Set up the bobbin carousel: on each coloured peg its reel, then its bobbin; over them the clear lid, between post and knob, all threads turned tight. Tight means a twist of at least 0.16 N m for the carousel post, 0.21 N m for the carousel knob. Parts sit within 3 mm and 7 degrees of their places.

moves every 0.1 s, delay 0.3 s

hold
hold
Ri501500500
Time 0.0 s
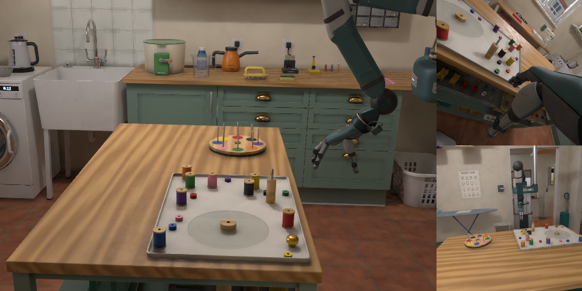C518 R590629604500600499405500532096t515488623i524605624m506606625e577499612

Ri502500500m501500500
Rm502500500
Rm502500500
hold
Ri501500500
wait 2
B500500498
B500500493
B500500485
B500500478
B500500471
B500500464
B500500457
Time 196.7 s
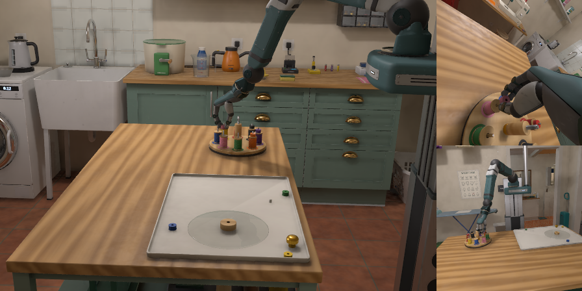C518 R506626704500600500419500558013t515532624i525559625m506561625e566496665

R500515500
R500514500
hold
R500502500
hold
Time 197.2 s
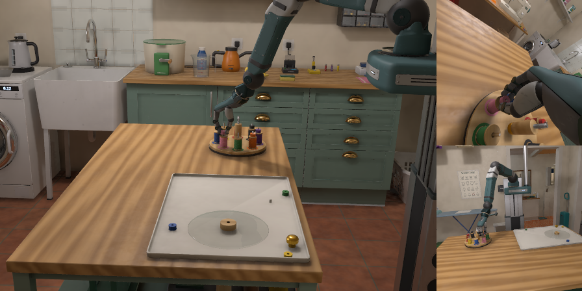C518 R506632704500600500419500558013t515532624i525558625m506561625e565501665

hold
Rt502505499i499497499m500497499
Rt500501500i500500501m500499500
Rt500498500i500502500m500502500
Rt500496500i500504500m500504500
Rt500494500i500509499m500507500
Rm500508501
Rt500498500i499505500m500507501
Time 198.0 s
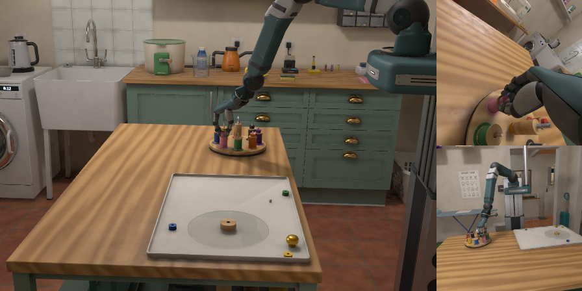C518 R506633704500600500419500558016t515530625i525560626m506562625e565502665

Rm500502500
Rm500499500
Rm500498500
Rm500498500
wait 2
R500483498t500498500i500502500m500502500
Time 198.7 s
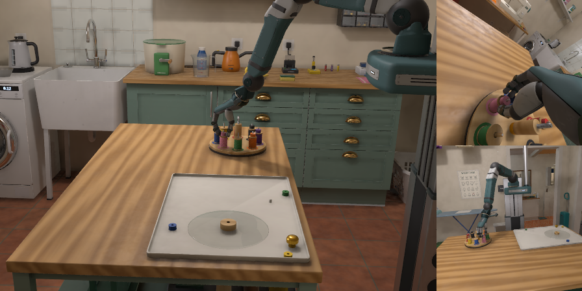C518 R506633704500600500419500558027t515526625i524568625m506569625e565502665

R499467493500499500500
R496470475500496500500t500498500i500502500
R492482456500492500500
R489493446500490499500
R489499443500490499500
R489502442499489500500
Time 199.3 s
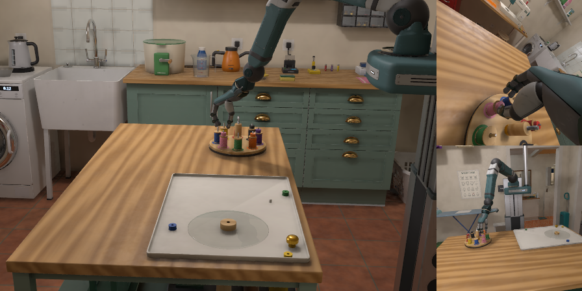C518 R505623699499600500417499556031t515524625i524570625m506570625e566493662

R489503443500489500500
R489504442500489500500
R489505442499489500500
R489506442499489500500
R490506442500489500500
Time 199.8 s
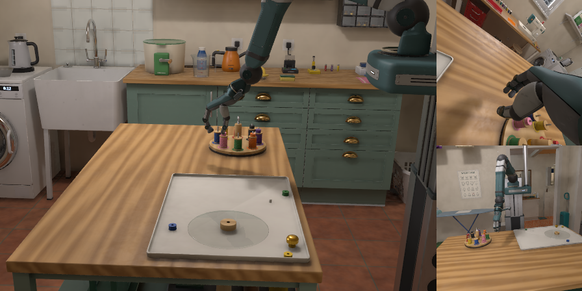C518 R499622670500600501408500539031t515524625i524570625m506570625e560489648

R490506442500488500500
R489506441500488500500
R489506441499489500500
R490506442499489500500
R490505443500489500500
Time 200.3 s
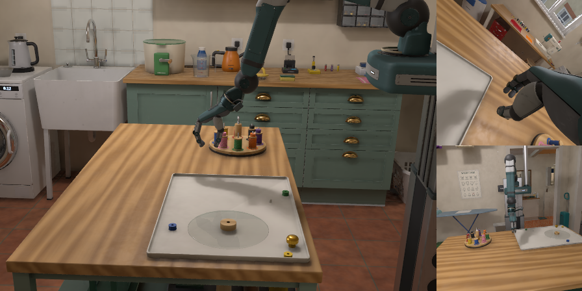C518 R494625641500600501402500519031t515524625i524570625m506570625e554490632

R490505443500489500500
R490506442500489500500
R489506442499490501500
R490506442499490500500
R490505442500490500500
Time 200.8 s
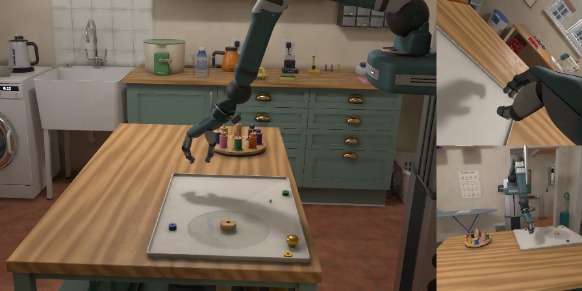C518 R487628611500600501400500498031t515524625i524570625m506570625e551495615

R491506443500490500500
R491507443500491501500
R491508443499491501500
R490508443500491500500
R490510444500492500500
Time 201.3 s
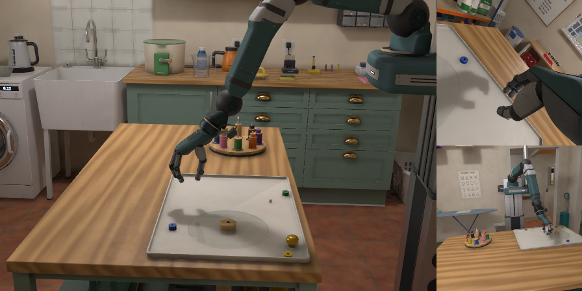C518 R481631581500600501402501479031t515524625i524570625m506570625e551502599

R491513447499492501500
R494517458499494501500
R496519471499496500500
R498513486
hold
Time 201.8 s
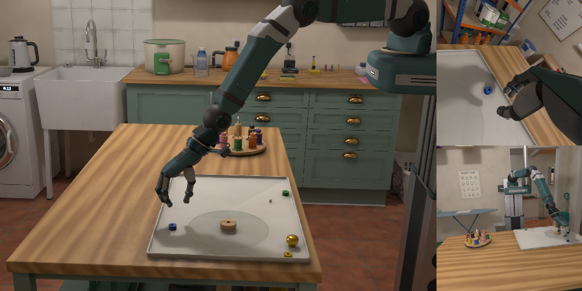C518 R475637552500600501407500463031t515524625i524570625m506570625e553516586

hold
hold
R500507499
R499514500
R499516500
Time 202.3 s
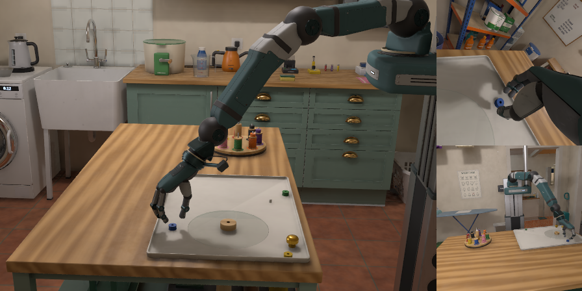C518 R474642544500600500408500460031t515524625i524570625m506570625e555525583

R500513501
R501507500
R500502500
hold
hold
